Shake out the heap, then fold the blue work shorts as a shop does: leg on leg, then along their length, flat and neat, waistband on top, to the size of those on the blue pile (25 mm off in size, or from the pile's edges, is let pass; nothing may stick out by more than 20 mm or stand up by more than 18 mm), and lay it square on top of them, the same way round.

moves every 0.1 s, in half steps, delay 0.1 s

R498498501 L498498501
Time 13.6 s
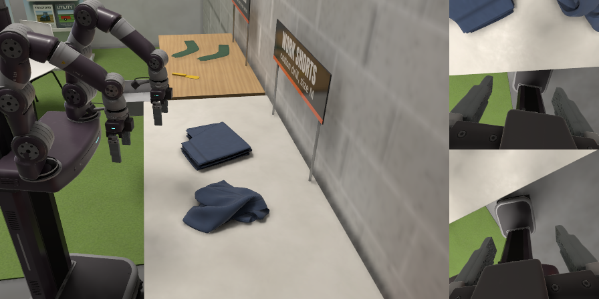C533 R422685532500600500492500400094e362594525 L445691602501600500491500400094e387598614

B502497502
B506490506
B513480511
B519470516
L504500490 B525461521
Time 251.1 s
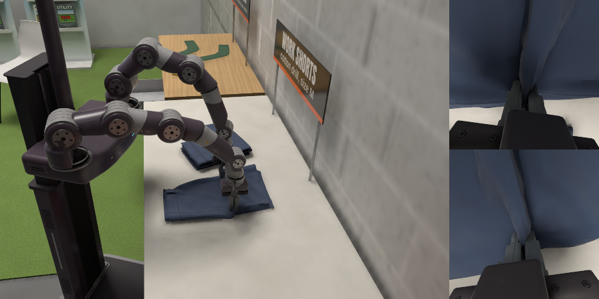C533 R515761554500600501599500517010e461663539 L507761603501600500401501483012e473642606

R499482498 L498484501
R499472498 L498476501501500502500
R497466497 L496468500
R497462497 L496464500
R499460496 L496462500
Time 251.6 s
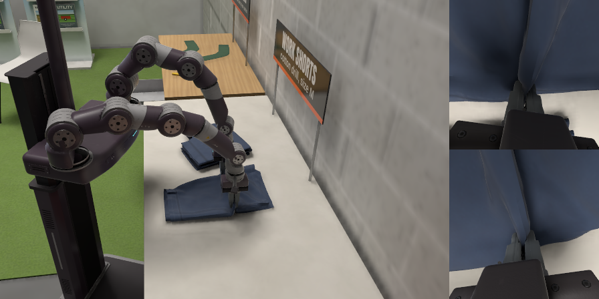C533 R515756554500600501599500517009e461658539 L507756603500600500401500484008e472638606

R499460496 L498462501
R499460498 L498462501
R499460498 L498462501
R499462496 L496462501499500503500
R499464496 L498464501
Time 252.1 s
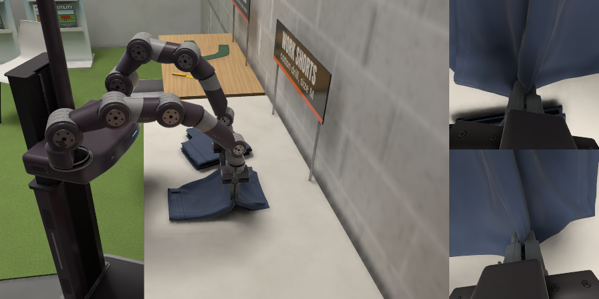C533 R515746554500600501599500517009e460649539 L506746603500600500401500484008e469630606

R499468496497502499500 L497468499
R499470496 L497472499
R499476496 L498478501
R499482496 L496484501
hold
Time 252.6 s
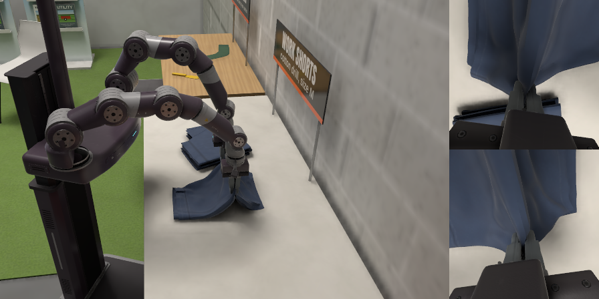C533 R515740554500600500599500516009e459643539 L506740603499600500401499484008e467625606

hold
R501496497
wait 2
R499496496
hold
R499494496 L498494501
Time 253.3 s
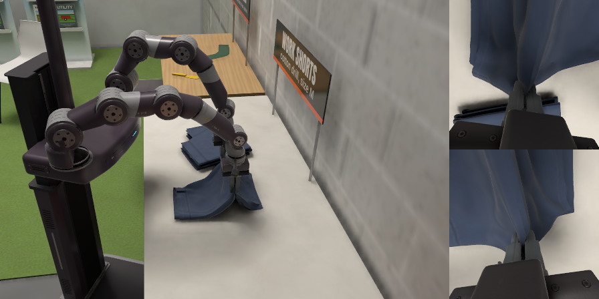C533 R515739554500600500599500516009e459643539 L506739603499600500401499484008e467624606

R499484496e502490499 L498484501e498490501
R499470496e502476499 L497470499e498478501
R500454496e499464498 L496456500e498464501
R499454496e501464497 L496456500e498464501
R499462498e501470497 L498462501e501468502
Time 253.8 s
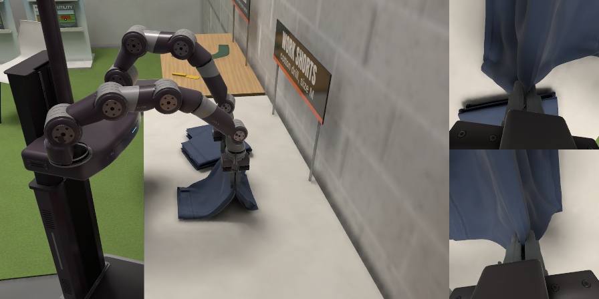C533 R515732554500600500599500516009e459637539 L506732603499600500401499484008e466619606

R499468498e502474499 L498468501e502472499
R500466496e501472497 L498466501e503470501
R499466496e501472497 L498468501e503470501
R499468496e504472499 L497470499e503474501
R499464496e502470499 L497464499e503470501
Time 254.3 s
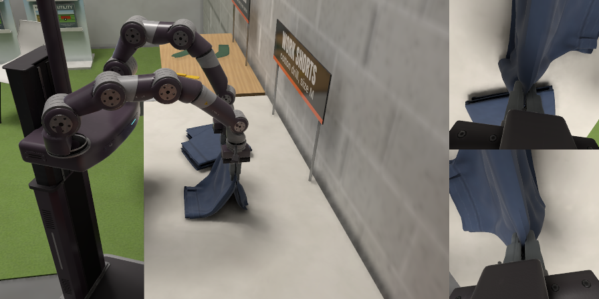C533 R515724554500600500599500516009e459629539 L506724604499600500401499484008e466611606

R499462496e502468499 L498462501e501466502
R499462498e501470497 L496464501e503468501
R499466496e502472499 L498466501e503470501
R499466496e501472497 L497466499e503470501
R499466496e501472497 L497466499e502470499
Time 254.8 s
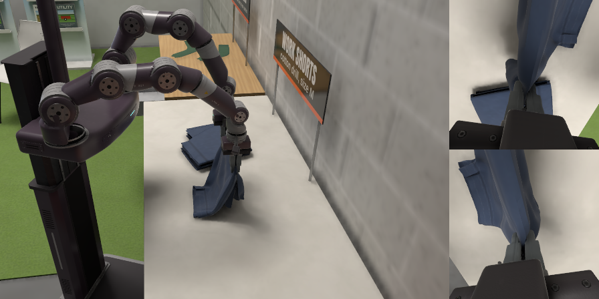C533 R515715554500600500599500516009e459620539 L506715604499600500401499484008e466602606

R499466496e504472499 L497468499e503472501
R499470496e504474499 L498470501e503474501
R499478496e504482499 L496478501e507480501
Le504492500
Re502502499 Le503500501
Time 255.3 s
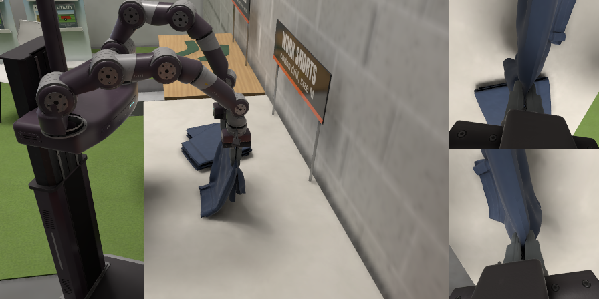C533 R514709554500600500599500516009e459613539 L506709604499600500401499484008e466595606

hold
Re504502499 Le503502501
Re504502499 Le503502501
hold
L497498499
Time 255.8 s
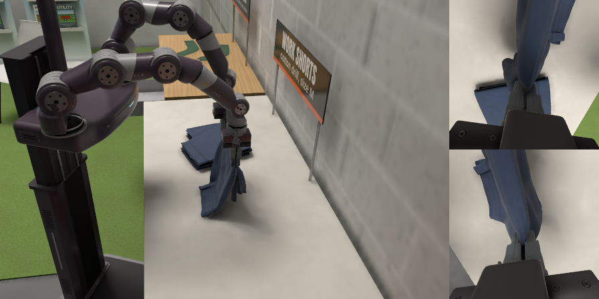C533 R514709554500600500599500516009e459612539 L506709604499600500401499484008e467594606

hold
hold
hold
hold
hold
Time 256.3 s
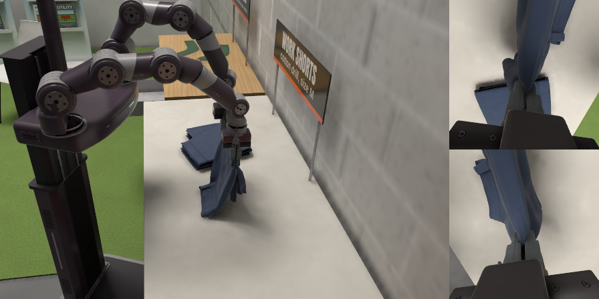C533 R515709554500600500599500516009e459612539 L506709603499600500401499484008e467594606

hold
R499486496 L496488500
R497476497 L494478500
R494468496 L494468500
R491464495 L494464500
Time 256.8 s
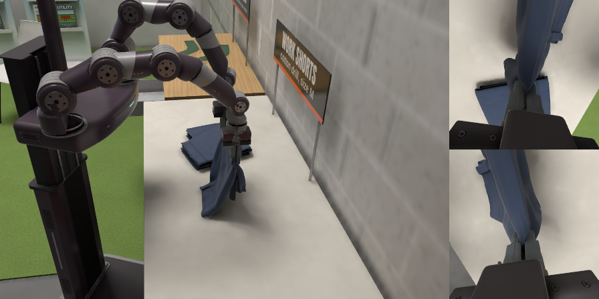C533 R514706554500600500599500516009e459610539 L506707603499600500401499484008e466593606

R491456495500502500500 L493458499500502500500
R491454495 L493456499
R490452496500502500500 L491454499502502499500
R487454494500502500500 L491456499502502499500
R487456494 L488458498500502500500
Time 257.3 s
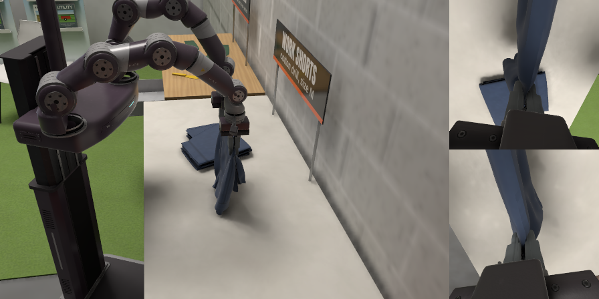C533 R512696553500600500599500515009e456602538 L505696603500600500401500485008e461585607

R484458493500504500500 L486460497500504500500
R475462491500506500500 L481464495500504500500
R464464486500506500500 L475466491500506500500
R449466481500508500500 L464466486501508502500
R440468479500510500500 L457468483501510502500
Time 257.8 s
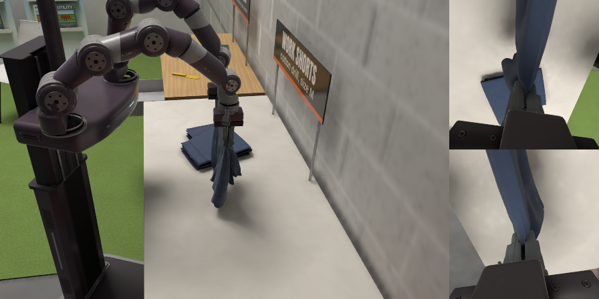C533 R506687552500600501599500511009e451591537 L501687602500600500401500489008e455578606

R435474477500510500500 L452474483500510500500
R436480476498510501500 L451482481500510500500
R440488479498510501500 L454490482501510502500
R442494480498510501500 L458496482501510502500
R445498481500510500500 L461498483500508500500
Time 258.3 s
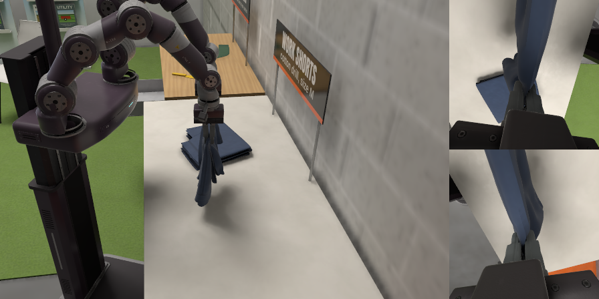C533 R490683547501600500600499502009e442579534 L489683597500600500400500498008e446572605

R445498481500510500500 L459498484500508500500
R443496482501508502500 L459498484500508500500
R441496481501508502500 L458498482498510501500
R443496482500510500500 L459496484498510501500e484488493
R443498482498510501500 L459496484500510500500
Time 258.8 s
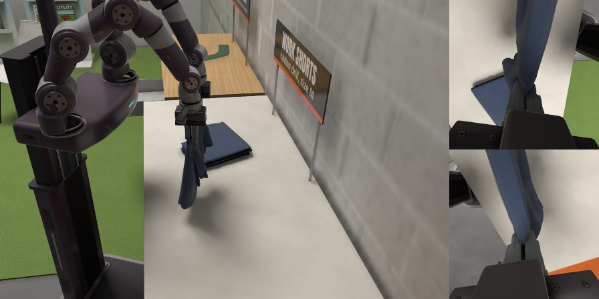C533 R476683542501600501600499494009e434572531 L479683593500600500400500506008e440570603

R446498483498508501500 L459498484501508502500
R444498484500508500500 L458500482501508502500
R444496484500510500500 L458498482500510500500
R443498482501510502500 L458496482500510500500
R441498483499510503500 L458496480498510501500
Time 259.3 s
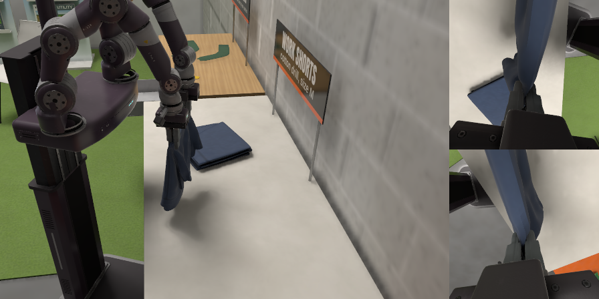C533 R462683538501600501599499486009e427566529 L469683588500600501401500514008e434567601

R437498482498510501500e461488490 L455498479498510501500
R437498482500510500500 L453498480500510500500
R435498483500510500500 L453498480500510500500
R447496485499508503500 L461496483500508500500
R459498489499506503500 L470498489499506503500
